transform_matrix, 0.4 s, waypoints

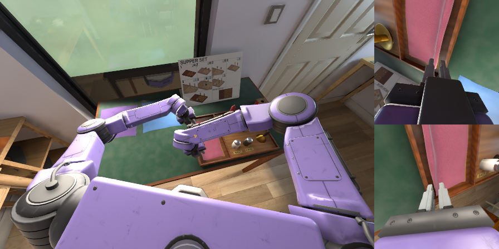R 354 -20 57, 16 -39 -91, 34 -84 42, 15. L 521 48 58, 16 -39 -91, -34 84 -42, 15. Base. Head 10 58. Camera 118 12 689, 52 9 -85, 17 -99 0
right matrix: 0.928 0.339 0.156 0.354 0.373 -0.844 -0.385 -0.020 0.001 0.416 -0.910 0.057; gripper: 0.015
left matrix: -0.928 -0.338 0.157 0.521 -0.373 0.841 -0.392 0.048 0.000 -0.423 -0.906 0.058; gripper: 0.015
base: 0.000 0.000 0.000
head: 0.172 1.011

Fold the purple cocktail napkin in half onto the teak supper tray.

right matrix: 0.802 0.595 0.056 0.370 0.598 -0.797 -0.085 0.053 -0.006 0.102 -0.995 0.132
left matrix: -0.804 -0.591 0.066 0.514 -0.594 0.799 -0.093 0.162 0.002 -0.114 -0.993 0.132
head: 0.171 1.011
